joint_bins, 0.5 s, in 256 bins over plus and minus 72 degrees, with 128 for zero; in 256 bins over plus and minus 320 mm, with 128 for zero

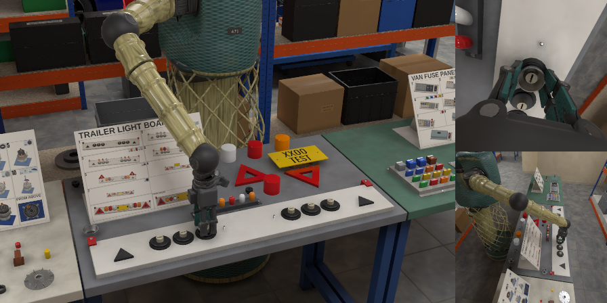R joints 96 35 44 71 -68 -52 -63, 876 -363 51, 1 0 -100, 100 -1 1, 44. Torso joints 813. Base. Camera 2150 -791 1058, -81 32 -49, 36 93 1

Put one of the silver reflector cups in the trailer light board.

128 128 128 128 128 128 128 151 128 128 128 128
